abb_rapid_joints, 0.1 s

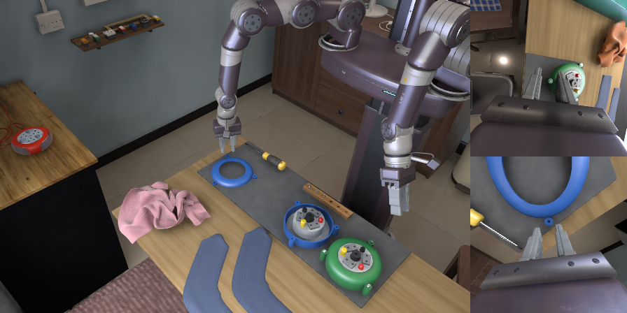R joints 25 81 -1 92 2 8 93, 415 -354 44, 0 1 -100, 86 -51 -1, 29. L joints -6 0 94 81 -107 30 22, 329 266 168, 26 46 -85, 96 -6 26, 29. Torso joints 871. Base. Camera 1125 474 976, -50 -55 -67, -74 67 0
T_ROB_R: MoveAbsJ [25.2,81.0,-0.8,91.7,2.2,8.4,93.1], vmax, fine, tool0;
T_ROB_R: g_MoveTo 29.0;
T_ROB_L: MoveAbsJ [-6.4,0.0,94.2,81.4,-106.5,30.1,22.3], vmax, fine, tool0;
T_ROB_L: g_MoveTo 29.5;
Set_torso [870.5];
Set_base [0.0,0.0,0.0];

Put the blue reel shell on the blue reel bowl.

T_ROB_R: MoveAbsJ [25.1,81.5,-1.0,91.1,2.2,8.7,93.3], vmax, fine, tool0;
Set_base [0.1,0.0,0.0];
